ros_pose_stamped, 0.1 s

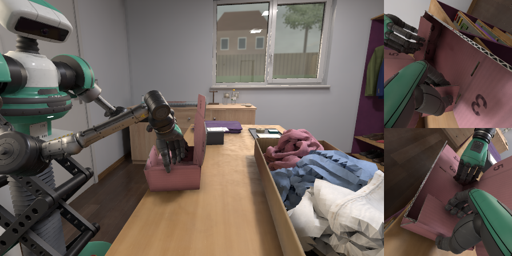R 555 -78 879, 13 -2 -99, -10 99 -4, 53, tips 14 13 124, 21 81 125, 4 80 125, -13 80 122, -28 82 109. L 555 129 829, 51 -2 -86, -2 100 -3, 0, tips 11 -41 122, 18 -54 126, 4 -52 125, -12 -50 120, -27 -50 109. Base. Camera 709 -684 1131, -13 97 -21, 99 13 -1
right_pose: {position: {x: 0.5549, y: -0.0777, z: 0.8791}, orientation: {x: -0.049, y: 0.996, z: -0.015, w: 0.067}}
right_gripper: {position: 0.0527}
right_thumb: {thumb_x: 0.0142, thumb_y: 0.0131, thumb_z: 0.1243}
right_index: {index_x: 0.0214, index_y: 0.0812, index_z: 0.1249}
right_middle: {middle_x: 0.0040, middle_y: 0.0805, middle_z: 0.1252}
right_ring: {ring_x: -0.0127, ring_y: 0.0802, ring_z: 0.1219}
right_little: {little_x: -0.0279, little_y: 0.0823, little_z: 0.1094}
left_pose: {position: {x: 0.5547, y: 0.1292, z: 0.8293}, orientation: {x: -0.015, y: 0.964, z: -0.014, w: 0.264}}
left_gripper: {position: 0.0000}
left_thumb: {thumb_x: 0.0106, thumb_y: -0.0406, thumb_z: 0.1225}
left_index: {index_x: 0.0183, index_y: -0.0545, index_z: 0.1256}
left_middle: {middle_x: 0.0038, middle_y: -0.0519, middle_z: 0.1245}
left_ring: {ring_x: -0.0118, ring_y: -0.0497, ring_z: 0.1199}
left_little: {little_x: -0.0272, little_y: -0.0497, little_z: 0.1088}
base: {forward: 0.0000, left: 0.0000, turn_left: 0.000}

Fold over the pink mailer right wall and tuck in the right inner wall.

right_pose: {position: {x: 0.5545, y: -0.0741, z: 0.8757}, orientation: {x: -0.047, y: 0.996, z: -0.041, w: 0.067}}
right_gripper: {position: 0.0528}
right_thumb: {thumb_x: 0.0152, thumb_y: 0.0129, thumb_z: 0.1243}
right_index: {index_x: 0.0204, index_y: 0.0822, index_z: 0.1249}
right_middle: {middle_x: 0.0040, middle_y: 0.0805, middle_z: 0.1251}
right_ring: {ring_x: -0.0127, ring_y: 0.0804, ring_z: 0.1219}
right_little: {little_x: -0.0278, little_y: 0.0825, little_z: 0.1094}
left_pose: {position: {x: 0.5545, y: 0.1280, z: 0.8272}, orientation: {x: -0.013, y: 0.965, z: -0.014, w: 0.261}}
left_thumb: {thumb_x: 0.0141, thumb_y: -0.0646, thumb_z: 0.1116}
left_index: {index_x: 0.0196, index_y: -0.0340, index_z: 0.1166}
left_middle: {middle_x: 0.0045, middle_y: -0.0458, middle_z: 0.1212}
left_ring: {ring_x: -0.0116, ring_y: -0.0483, ring_z: 0.1203}
left_little: {little_x: -0.0270, little_y: -0.0496, little_z: 0.1087}
